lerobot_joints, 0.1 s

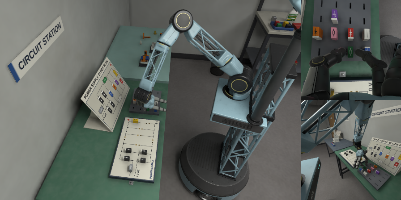R joints 3 51 44 113 112 -72 71, 600 153 55, 7 -54 -84, -98 -20 5, 24, tips 0 -25 176, 30 123 158, 0 22 178, -30 125 157. Torso joints 515. Camera 243 1141 1127, 23 -68 -70, -94 -35 2
{"j1.pos": 3.4, "j2.pos": 51.2, "j3.pos": 43.5, "j4.pos": 112.8, "j5.pos": 111.6, "j6.pos": -72.1, "j7.pos": 70.8, "grip.pos": 15, "thumb_x.pos": 0.0, "thumb_y.pos": -25.0, "thumb_z.pos": 176.0, "index_x.pos": 30.3, "index_y.pos": 123.5, "index_z.pos": 158.2, "middle_x.pos": 0.0, "middle_y.pos": 21.8, "middle_z.pos": 177.8, "ring_x.pos": -30.3, "ring_y.pos": 124.9, "ring_z.pos": 156.8, "t1.pos": 515.0}

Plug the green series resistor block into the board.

{"j1.pos": 2.9, "j2.pos": 52.5, "j3.pos": 42.6, "j4.pos": 112.8, "j5.pos": 110.3, "j6.pos": -71.3, "j7.pos": 71.5, "grip.pos": 16, "thumb_x.pos": 0.0, "thumb_y.pos": -25.0, "thumb_z.pos": 176.1, "index_x.pos": 30.3, "index_y.pos": 125.2, "index_z.pos": 157.4, "middle_x.pos": 0.0, "middle_y.pos": 21.6, "middle_z.pos": 178.1, "ring_x.pos": -30.3, "ring_y.pos": 125.1, "ring_z.pos": 157.0, "t1.pos": 515.1}
